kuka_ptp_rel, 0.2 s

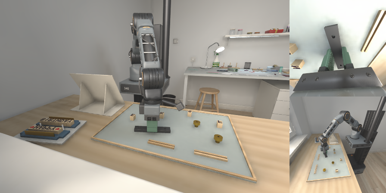R joints -26 53 81 0 46 -77, 547 237 26, 1 0 -100, 97 23 1, 25. Torso joints 458. Base. Camera 996 361 312, -89 -31 -33, -32 95 -1

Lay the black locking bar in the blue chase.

PTP_REL {A1 -0.01, A2 -1.37, A3 0.37, A4 0.00, A5 0.98, A6 0.01}
GRIP(0.1)
